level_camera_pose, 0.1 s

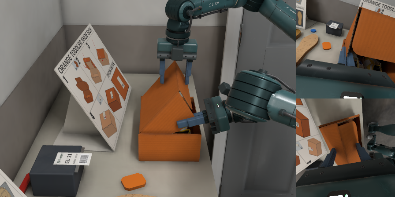R 80 460 970, -3 100 -1, 100 3 -2, 62. L 94 528 837, -96 29 0, 0 -1 100, 1. Base. Camera 655, 0 48 88, 100 0 0
R520615492497600499600503498062 L523632459404529500500499600001 B500500500

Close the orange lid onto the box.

R520616493496600499600504498062 L523632459404529500500499600026
